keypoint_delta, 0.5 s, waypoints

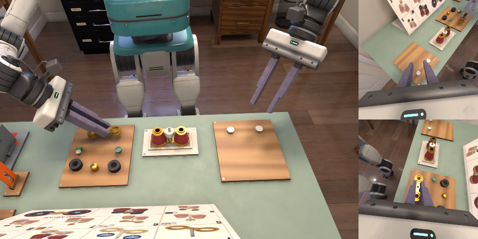R -222 516 409, 60 80 5, 10 0 -100, 14. L 195 441 419, -41 79 -46, -75 0 66, 34. Base. Camera 559, -2 76 65, 100 3 0

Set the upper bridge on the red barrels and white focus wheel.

R570434493502500484499500510 L500500500
